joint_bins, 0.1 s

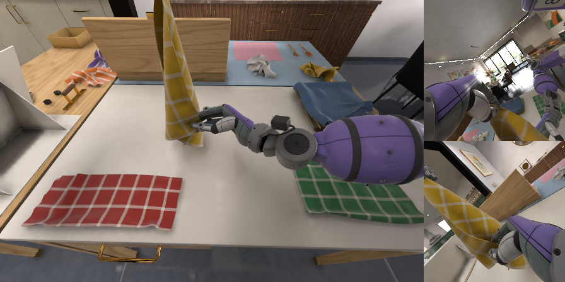R joints 110 52 -107 125 139 22 19, 464 39 975, -6 98 -18, 100 6 0, 0, tips 16 43 122, 22 56 124, 4 56 124, -13 53 122. L joints 116 46 -47 94 121 -68 -24, 508 75 1215, 11 -51 -85, -19 83 -53, 0, tips 14 -44 123, 21 -55 126, 4 -55 124, -13 -50 122. Torso joints 375. Base. Head 0 50. Camera 180 0 1249, 64 0 -77, 0 -100 0

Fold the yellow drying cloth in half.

124 136 133 128 121 120 133 0 128 128 128 128 128 128 128 128 128 128 128 128 128 130 126 133 124 132 136 0 128 128 128 128 128 128 128 128 128 128 128 128 128 128 128 128 128 128
